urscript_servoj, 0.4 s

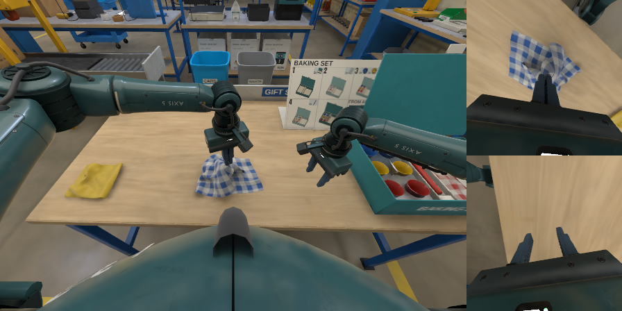R joints 66 58 -78 109 -105 85 124, 422 -261 94, 0 0 -100, 95 30 1, 48. L joints 91 16 -102 90 -88 78 94, 452 16 137, -1 -1 -100, -34 94 -1, 2. Torso joints 425. Base. Head 0 49. Camera 107 0 550, 66 0 -75, 0 -100 0
servoj([1.1494, 1.0106, -1.3689, 1.9109, -1.8332, 1.4906, 2.1566]) # right
rq_move(145) # right
servoj([1.5926, 0.2803, -1.7716, 1.5782, -1.5415, 1.3680, 1.6345]) # left
rq_move(249) # left
set_torso([0.425])
set_base([0.000, 0.000, 0.0000])
set_head([-0.0003, 0.8511])

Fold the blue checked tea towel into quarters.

servoj([1.1480, 0.9839, -1.3711, 1.9096, -1.8420, 1.4964, 2.1854]) # right
servoj([1.5948, 0.3169, -1.7718, 1.6018, -1.5396, 1.3663, 1.8988]) # left
rq_move(255) # left
set_base([0.000, 0.000, 0.0001])
set_head([0.0027, 0.8511])
